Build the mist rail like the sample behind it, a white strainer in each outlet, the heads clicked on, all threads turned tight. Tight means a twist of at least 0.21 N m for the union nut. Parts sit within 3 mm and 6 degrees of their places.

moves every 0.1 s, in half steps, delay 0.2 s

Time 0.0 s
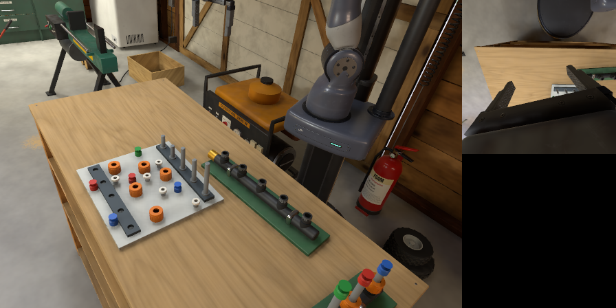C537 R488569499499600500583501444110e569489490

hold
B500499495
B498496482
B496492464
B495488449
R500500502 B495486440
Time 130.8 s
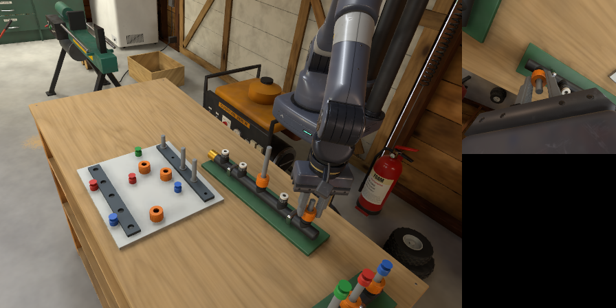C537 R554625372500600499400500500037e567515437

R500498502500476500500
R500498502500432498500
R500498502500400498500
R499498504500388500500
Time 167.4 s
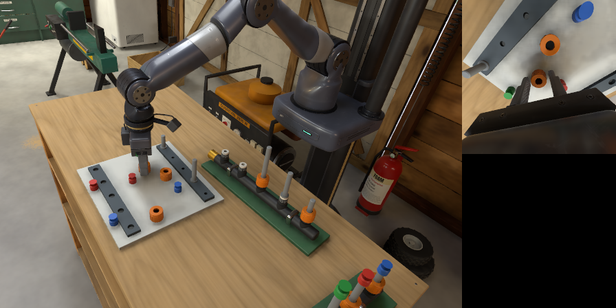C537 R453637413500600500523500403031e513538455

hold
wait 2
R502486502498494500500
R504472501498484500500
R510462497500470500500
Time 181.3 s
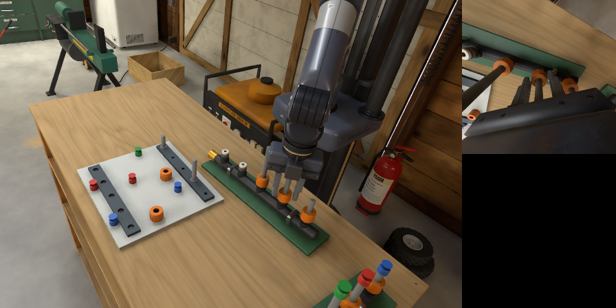C537 R542625384500600500600500502037e561510444

R500498502498388500500
R499500504498388498500
R499500504500388500500
R500498502500390500500
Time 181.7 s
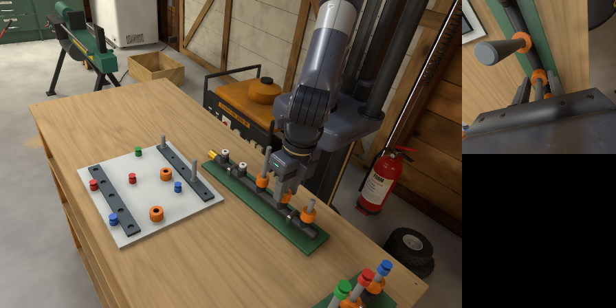C537 R541625384500600500566500575037e561510444

R502498502500388500500
R500498502500388500500
R500498502500390498500
R500498502500390498500
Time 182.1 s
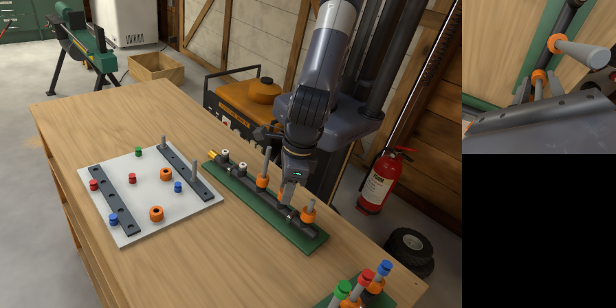C537 R542625384499600500488500599037e561510444

R500498502498388500500
R500498502498396500500
R500498502500436500500
R500500502500478500500
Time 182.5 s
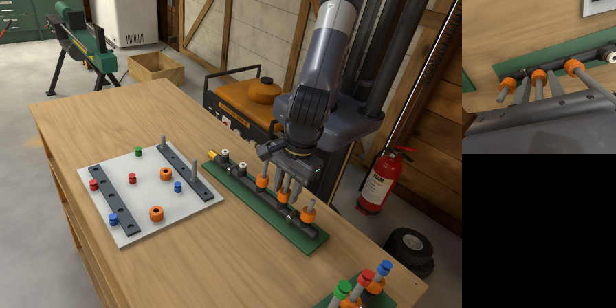C537 R542625384500600500420500559037e561510444

hold
hold
R499498504500500500463
hold
R500498502
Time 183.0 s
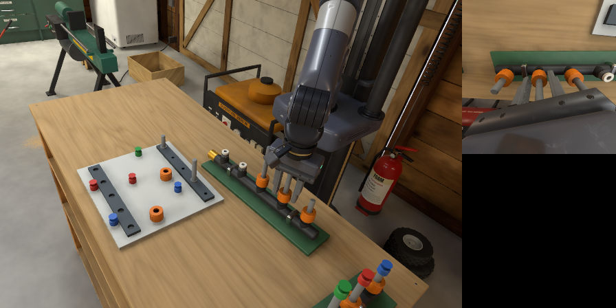C537 R542625384500600500414500551037e561510444

hold
hold
hold
R500498502500546500500
R500500502500594500500
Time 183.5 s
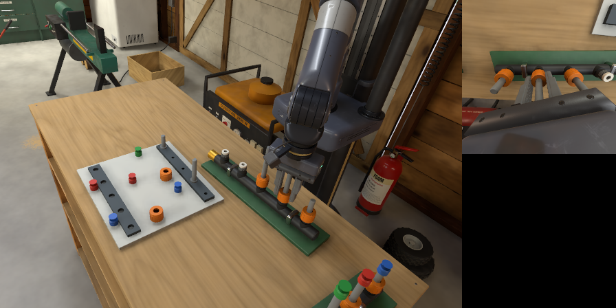C537 R542625385500600500414500551028e561510444

R500500502500612500500
R500500502500612500500
R500500502500612502500
R500500502500610502500
